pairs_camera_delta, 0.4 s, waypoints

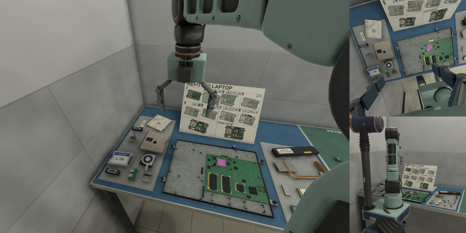R 33 -13 475, 0 79 61, 98 11 -15, 138. Base. Head 11 38. Camera 1419, 0 -79 -61

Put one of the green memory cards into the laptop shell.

position x=+0 y=+0 z=+0 | base forward=+9 left=+22 turn_left=-0.8
